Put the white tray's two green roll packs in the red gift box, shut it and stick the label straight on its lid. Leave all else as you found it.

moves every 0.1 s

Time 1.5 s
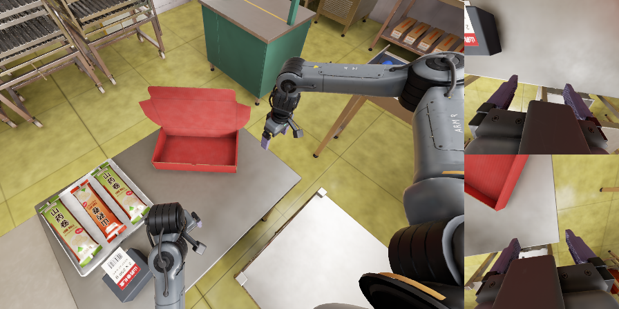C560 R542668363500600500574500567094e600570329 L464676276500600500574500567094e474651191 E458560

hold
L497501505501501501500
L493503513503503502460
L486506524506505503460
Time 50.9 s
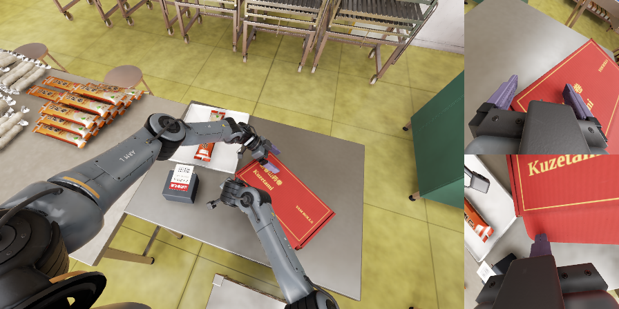C560 R502701324500592540567530432000e541627228 L551699355575561474481481404094e457608324 E543560

hold
R500500500
hold
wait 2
R500508500501499502500
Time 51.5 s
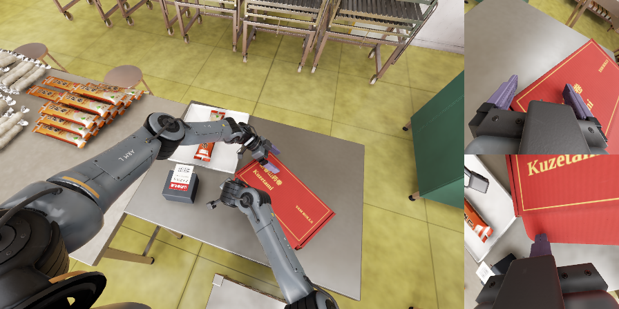C560 R502701324500592540567530432000e541627228 L551699355575561474482481403094e457607324 E543560

R500516500502499504500
R500522499503499505500 L500501499500500500500
R499526497503498505500 L499501498
R498529495502498505500e498503496
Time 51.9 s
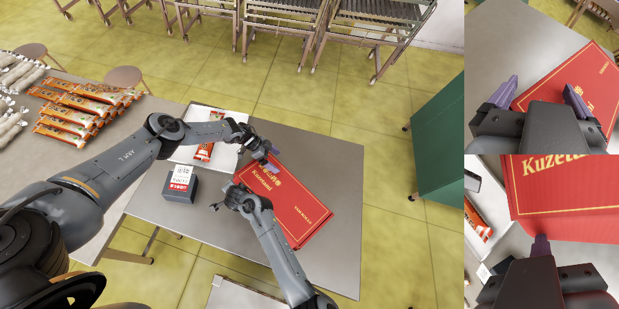C560 R502706326494589546566538435000e542629225 L551698355575561474482481404094e456607324 E543560

R499530495501499505500 L497502498
R505523499 L497501499498498501500
R511512503 L499497500497497501500
R512494508 L499495501495496502500
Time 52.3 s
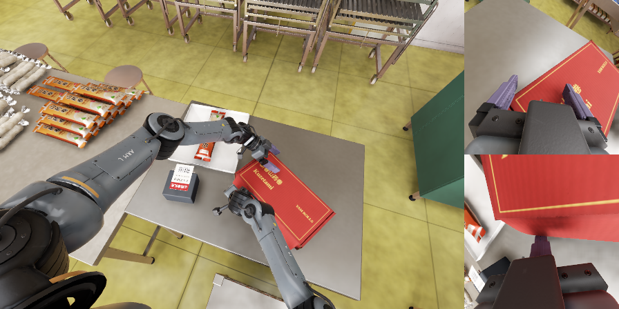C560 R503714325490588546565541437000e542629226 L551698355575561474484479404094e456607325 E543560

R512481509 L498495501493495503500
R511473509 L497496500493494503500
R509472507 L497496500493494503500
R507472505e512494502 L498496501493494503500
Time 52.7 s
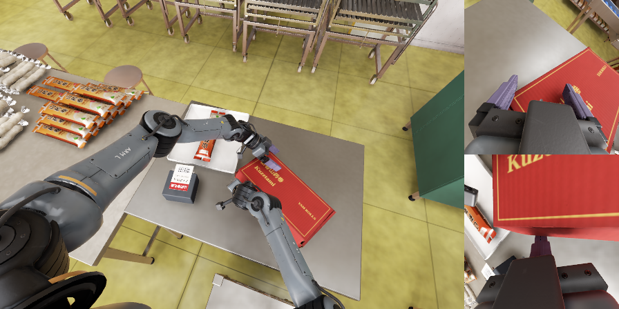C560 R506704328489588546565541436000e545628226 L551696356575561474492470405094e455606325 E543560

R505471504 L499496500494495503500
R500470499 L499498500495497502500
R492470493 L498499500497498501500
R486469488 L498500499
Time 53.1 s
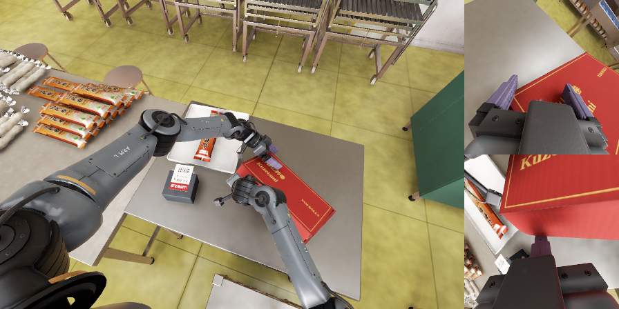C560 R505691326490588546565541436000e549628225 L551695357575561474497464407094e454606326 E543560

R485466488e500502497
R494466495 L499502499500501500500
R506471505 L500502499501502500500
R513490511 L500502499501501500500
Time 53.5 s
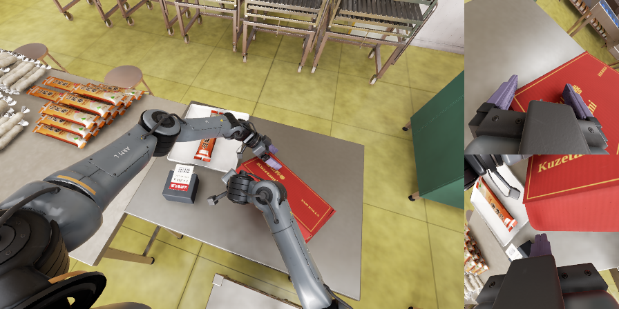C560 R502678324490588546565541436000e548627225 L550695356575561474496465406094e454606326 E543560

R515510513 L500501498501501500500
R512522509 L499501498
R508525506
R508522506
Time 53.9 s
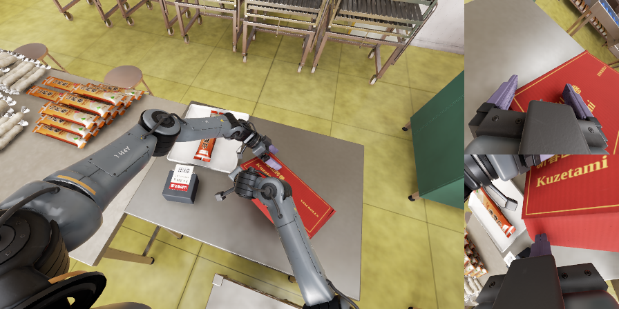C560 R507685329490588546565541436000e549626227 L551695356575561474495466406094e454606326 E543560

R512516508 L499502499
R516509511 L499502499500500500500
R517505512 L498503497501501500500
R513507509 L498505495503503500500
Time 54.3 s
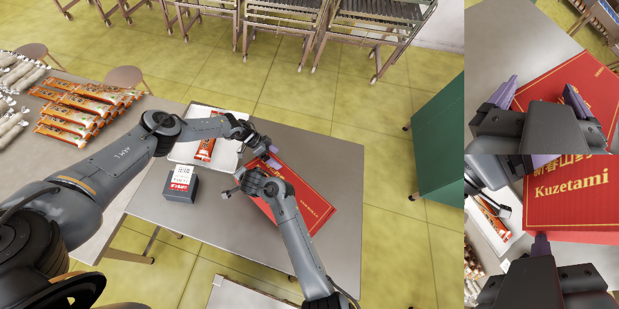C560 R511689332488588546565541436000e548624229 L551695357576561475494469405094e455606325 E543560

R509512505501501499500 L497508493504505500500
R506516502 L496509492504505500500
R504516500e500500501 L495510492503504500500
R501514497 L495510492501503501500
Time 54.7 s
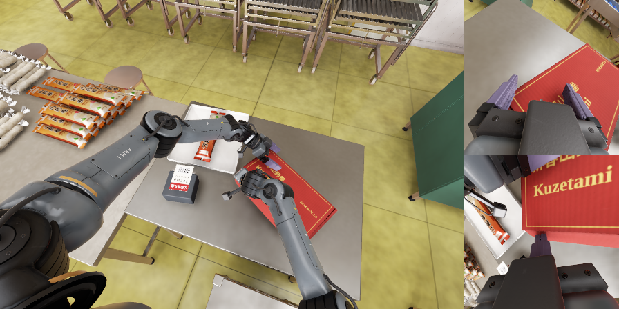C560 R511694333488588546565542437000e548624229 L552696357576560476487477403094e455607325 E543560

R498511495 L496510492500502502500
R495505493
R492499490 L497509493
R492495486 L497509493497501502500
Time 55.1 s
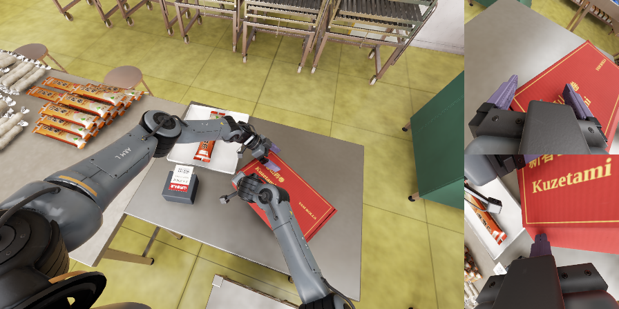C560 R509696330490588547565541436000e548626227 L551696356576561476485481403094e455606325 E543560

R496491484 L497509493
R505486481 L499508495499501501500
R512482480 L500508496500502501500
R513484482 L500508496500502501500
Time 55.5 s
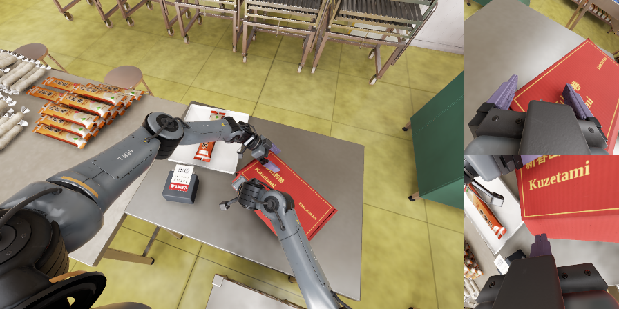C560 R510691324490588547565541436000e553630220 L551698356575561475483481403094e456607324 E543560

R510488487e512501491 L500507496500501501500
R505493493 L499506497500501501500
hold
hold
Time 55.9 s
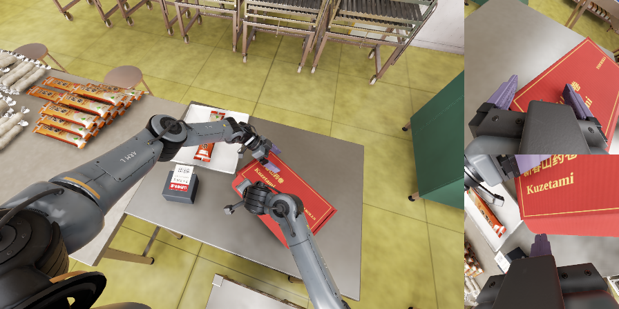C560 R514687319490588547565541436000e557631218 L552699356575561474481482403094e458608323 E543560

R499500499
R498501499
R493506503500499500500
R487512507 L498505498501499501500
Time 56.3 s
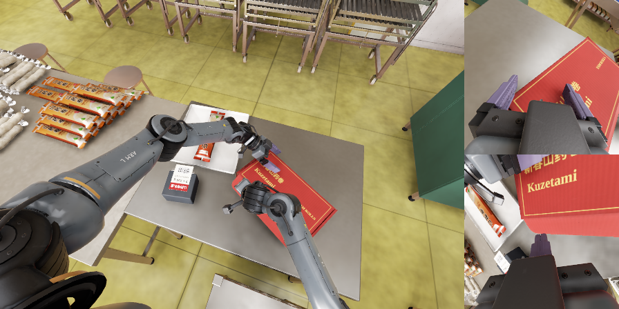C560 R513688320489588546565541437000e556631218 L552699356575561474481482404094e458608323 E543560

R482518510500499500500 L498506498502499500500
R480522511500498500500 L498506499
R484523508 L497505499500499501500
R491523504 L497504499499498501500
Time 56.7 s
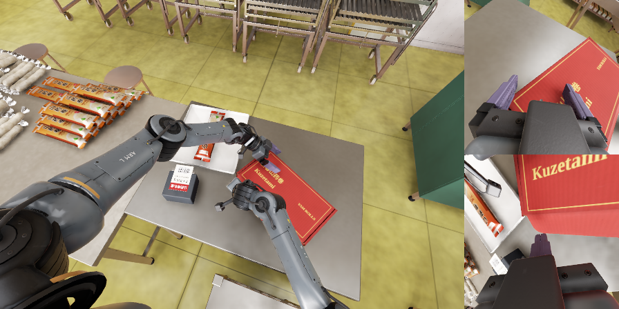C560 R505698325489588546567541438000e549629223 L552699356576561476483483403094e457608323 E543560

R496524501 L497503499499498501500
R499524500 L497503499499499502500
R500524500 L497502499499499502500
R500524499 L498502499499499501500
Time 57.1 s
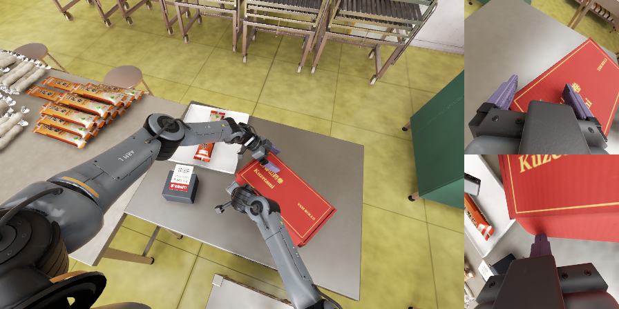C560 R505708326489588547567542438000e545630224 L551699356575562476484482403094e456608324 E543560

R500523499
R501522498e492497506 L498502499499499500500
R504515501e495496507 L498500499497498501500
R508506504499500500500 L498498499496497502500
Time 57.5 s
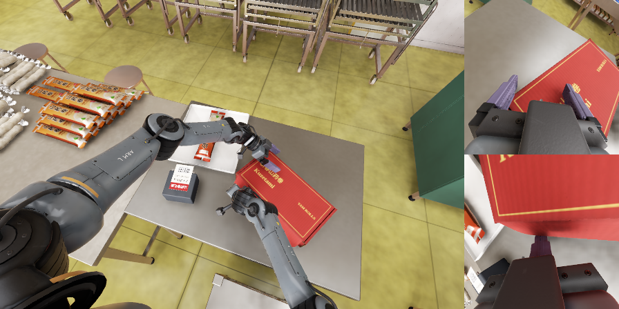C560 R505714326488588546567541438000e542629226 L551698356575561476486480403094e456608324 E543560

R509492507 L498496500494496502500
R510484507 L498494501493494502500
R509479507 L498495502493494503500
R507476506 L498495502493494503500
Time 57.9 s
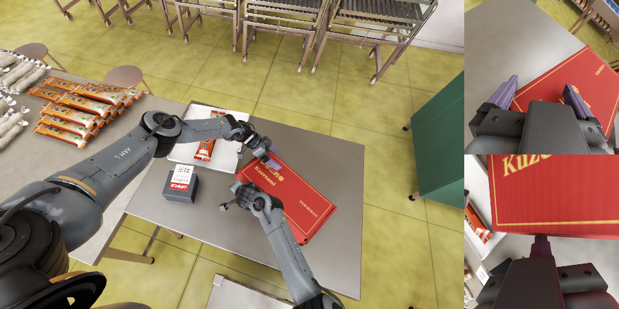C560 R508708328488588546567541438000e544627227 L551696357575562476494471405094e455606325 E543560

R506474505 L499496501493494502500
R506474504 L499496501493495502500
R508478506 L499497500494496502500
R510484508 L499498500496497502500
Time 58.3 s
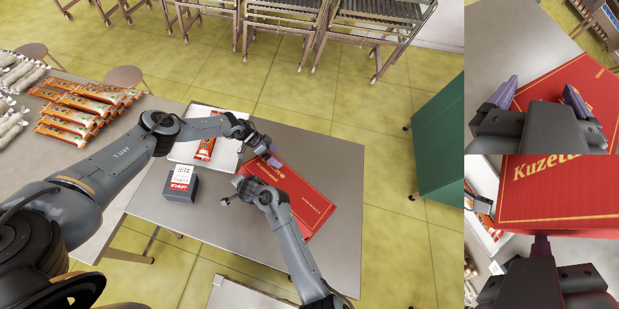C560 R509699329488588546567541438000e548626227 L551695358576561476500464407094e454606326 E543560

R511491509
R512495509
hold
hold
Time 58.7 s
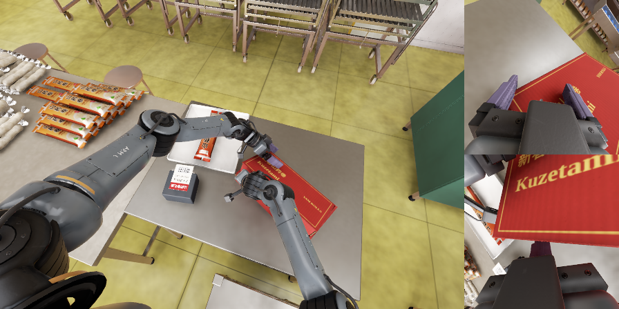C560 R512696332488588546567541438000e548624229 L551694358575561476502462407094e454606326 E543560

R503500501
hold
hold
R497494496e505499499
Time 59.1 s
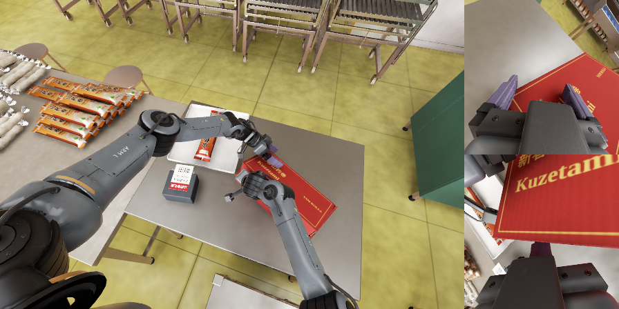C560 R513696332488588546567541439000e548624229 L551694358575561476502462407094e454606326 E543560

R491487491500500500500
R484480486500499500500
R479475482500498500500
R479470483 L498502499500500500500
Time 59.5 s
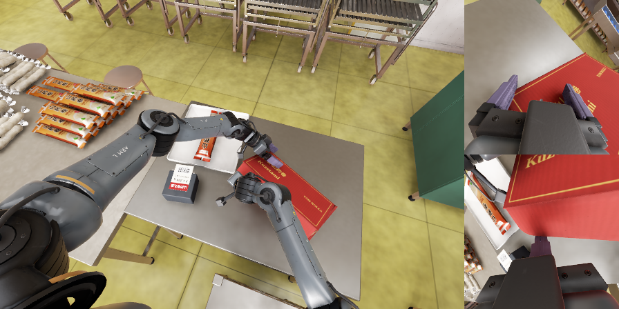C560 R505687326487588546568541440000e550627226 L551694358576561476502462407094e454606326 E543560

R484470487500499500500 L498502499501500500500
R496474498500499500500 L498503499502500500500
R508481508 L499503499503500499500
R514498513 L499503499503500500500
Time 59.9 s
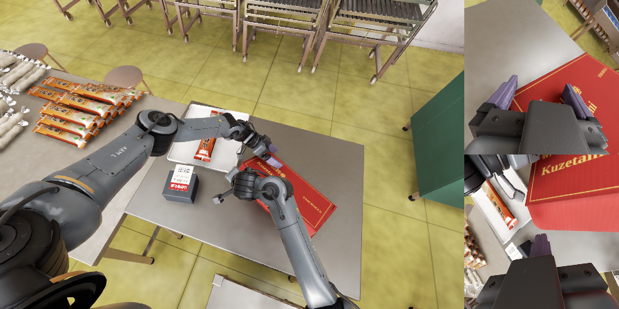C560 R505677326487588546569542441000e550626226 L551695358576561478502465406094e452606326 E543560

R512515511
R509523507
R507524506e501497502
R508519507
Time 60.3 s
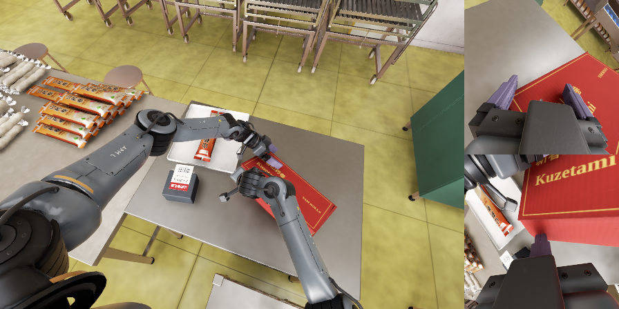C560 R508687330486588545569541441000e550625227 L551695358576561479502466406094e452606326 E543560

R511512510
R513507512 L499502499501501500500
R514504512 L499503498502502500500
R510508506 L499505497504503499500
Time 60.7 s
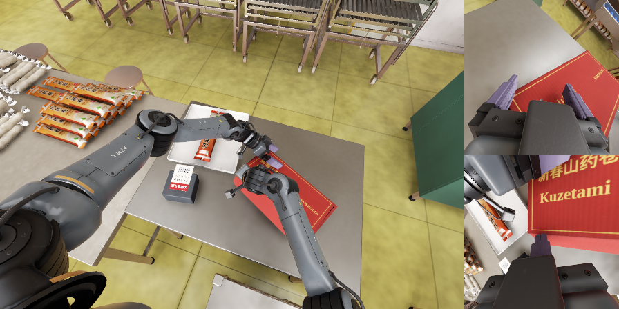C560 R512689334486588545569542441000e549622230 L551695358576561479500468405094e452606326 E543560

R505513502 L499507495505505499500
R498516497 L499508495505505499500
R496515495 L500508495504504499500
R494512493 L500507495503503500500
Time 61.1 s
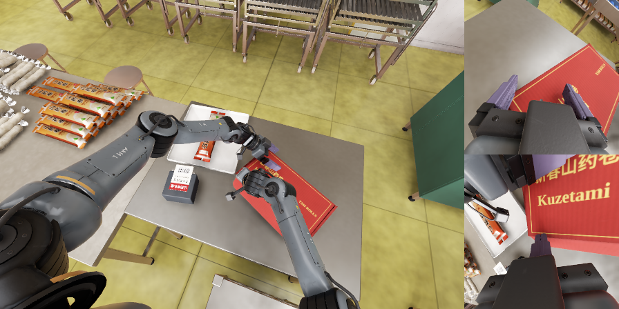C560 R513696333487588546569541441000e548623230 L551697357577561480493478403094e452607325 E543560

R492508491 L500506495501503500500
R490503490
R490498489
R494493489 L500503498
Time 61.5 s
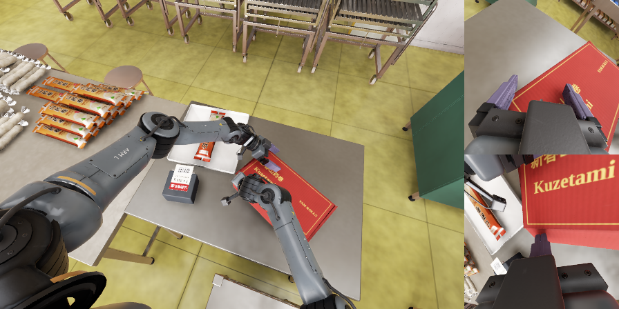C560 R509696329487588546569541441000e548626227 L551698357576561479490479403094e453607325 E543560

R500490487e511504492 L500503498500501500500
R507486483e517504489 L501504498501501500500
R514482482 L501505499502502500500
R514484484 L501505499502502500500
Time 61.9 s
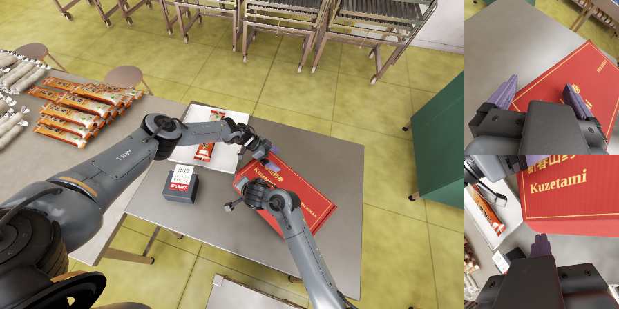C560 R513689322487588546569541441000e555628221 L552699357576561478488480403094e455608324 E543560

R511488488 L501504500502501500500
R505493493
hold
hold
hold
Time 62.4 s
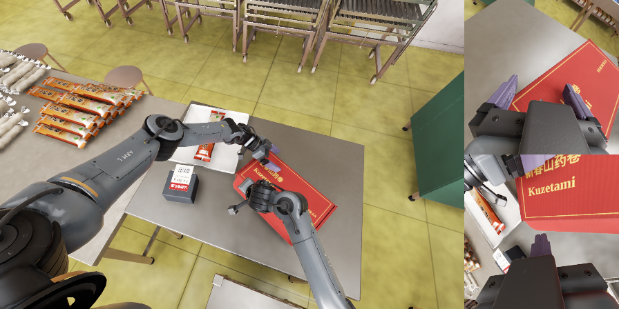C560 R515687320487588546569541441000e558629219 L552699357576561478488481403094e456608324 E543560

R494506502 L499502499
R489512504
R482519505 L497502499
R479523506500499500500 L497501499500499501500
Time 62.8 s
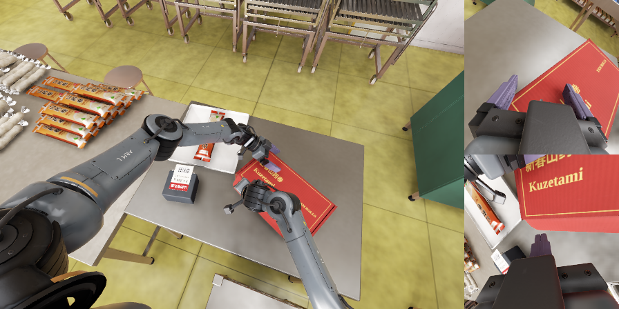C560 R511692322487588546569541440000e554630220 L552699357576561478488481403094e455608324 E543560

R479525507 L497501499
R483524506 L498501499
R490524504 L498501499500499500500
R497523502
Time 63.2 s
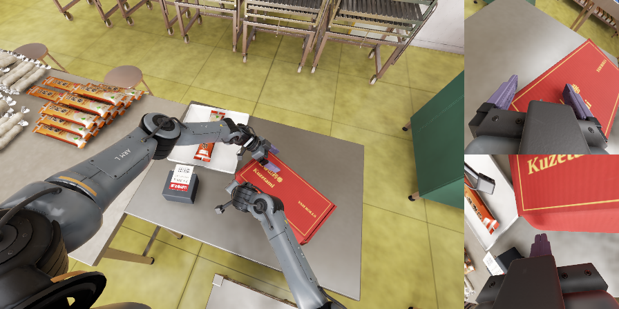C560 R503702324486588545569541441000e547630223 L551699356576561479489480403094e454608325 E543560

R501523501e493498504
R501523501e493498505
R501520501
R501516500
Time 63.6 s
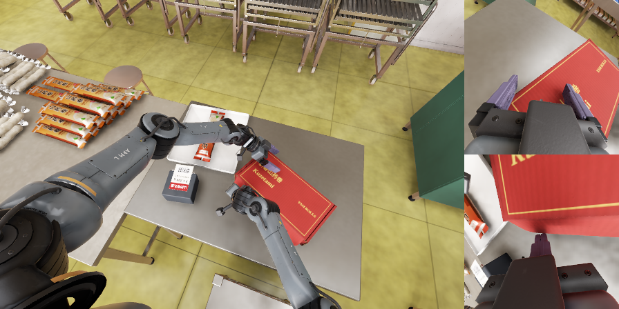C560 R504712325486588546569542441000e544629225 L551699356576561479489481402094e453608325 E543560

R504509503 L499499500498498501500
R507501506 L499497500496497502500
R508491508 L499495501494496502500
R508482507 L499493502493494501500
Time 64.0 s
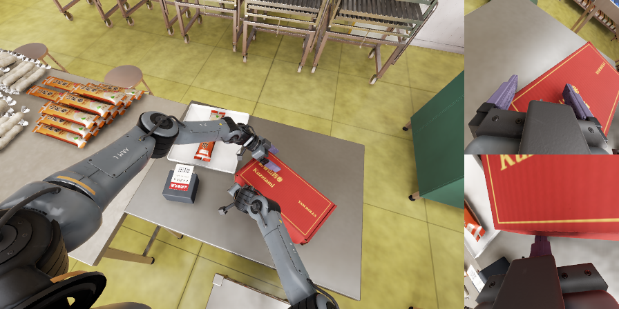C560 R506713327486588545569541441000e542628227 L551698356576562479493476403094e453607325 E543560

R507477506 L499494502493494502500
R506475505 L499495502493494502500
R505473504 L500495502493494502500e499495503
R505473504 L499496502494495502500
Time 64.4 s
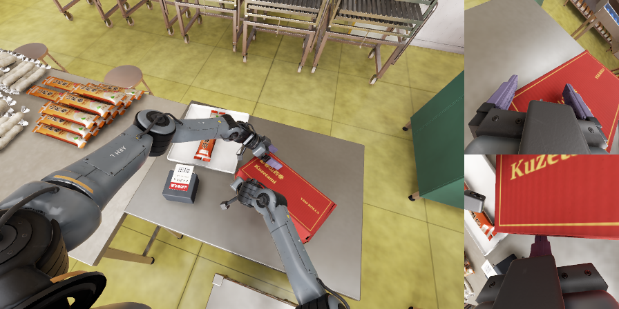C560 R508702329486588545570541441000e547627227 L551695357576561480502466406094e451606326 E543560

R508480508 L499497501496497501500
R513488511 L499499501497498501500
R515495513e501488511 L499500500
R515498513 L499501499501500500500
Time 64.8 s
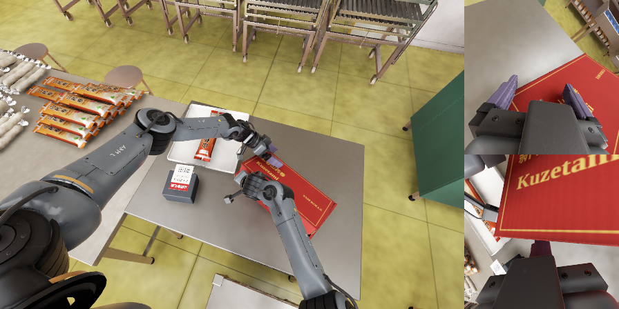C560 R512697332486588545570542441000e548623230 L551694358576561480506462408094e452605326 E543560

R513500512 L499502498502502500500
R511500509 L498502498502502500500
L499504497504504499500
R503498501 L499507496506506499500
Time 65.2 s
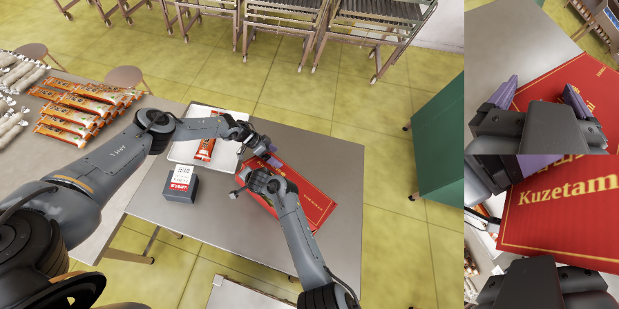C560 R515697336486588545569542441000e547621232 L551694358577560480501466406094e451605326 E543560

R500498498 L497510495507506500500
R497498496 L496512494507505500500
R496498495 L495514493506505501500
R496497496 L495515493506504501500
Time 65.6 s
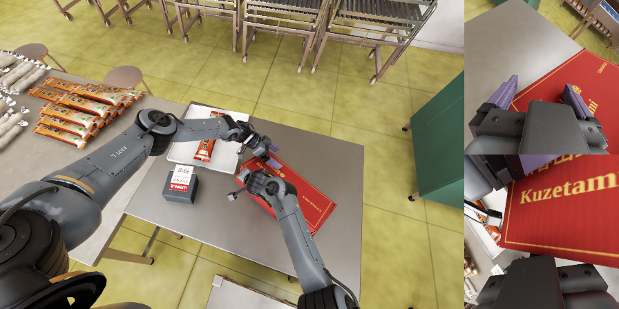C560 R514697334486588545569541441000e547622231 L551695358578560479495473404094e452606326 E543560

R498497498
L498508496502502502500
hold
hold
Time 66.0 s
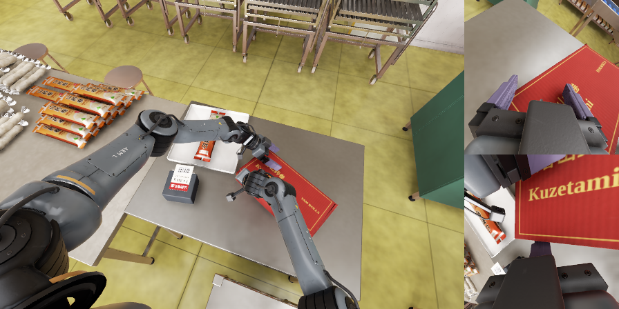C560 R513697334486588545569541441000e547622230 L551696357577560479493476403094e452606326 E543560

R498499497501500499500 L498509498502501501500
R494500494 L498510500503501501500
R492498492
R490496490
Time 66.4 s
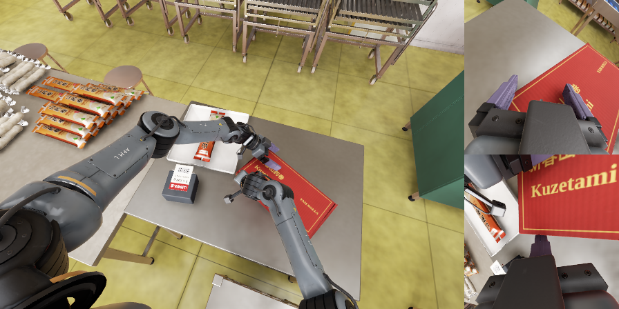C560 R511697332486588546570541441000e548624228 L551697358577560480492478403094e453607325 E543560

R493494488500499500500
R499492487 L497506498502501501500
R508487484e517504489 L498507498
R514483483e520503487 L498507498502501501500
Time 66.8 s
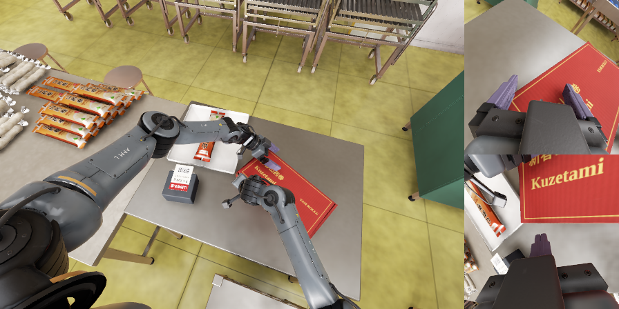C560 R510692326486588546570541442000e553627224 L551697358577560480491479403094e453607325 E543560

R521484488e518501489 L498507498502502501500
R523488495e514498494 L498507497502502501500
R523494507e508492504
R522500516
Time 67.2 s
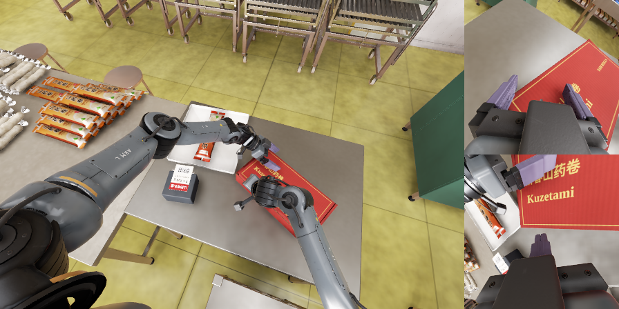C560 R520687325486588546570541442000e559626222 L551698358577561480490481402094e454607325 E543560

R518501517
R513502512
R506501506 L499506497
hold
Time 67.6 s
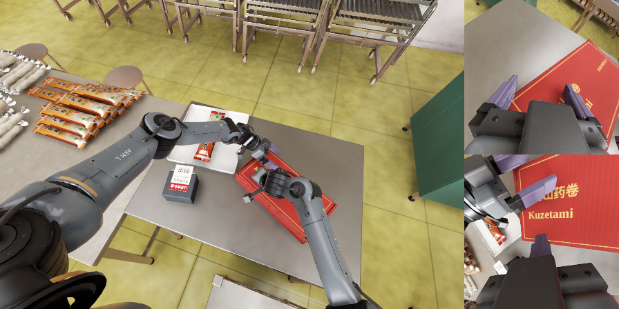C560 R526688331486588545570541442000e558622226 L551698358577561480490481402094e454608325 E543560

hold
R500501498
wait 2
R499501498
hold
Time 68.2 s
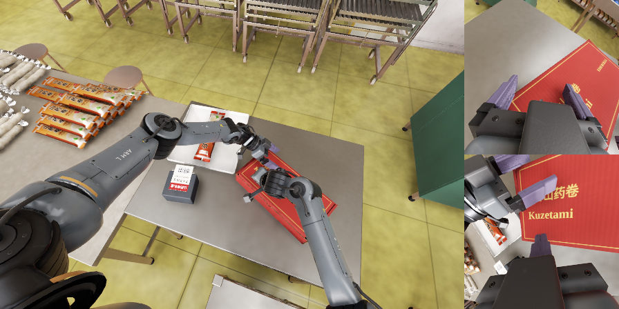C560 R527688330486588546570541442000e559622225 L551698358577561480490481402094e455608324 E543560

R500501498
R500501498
hold
hold
R499505499
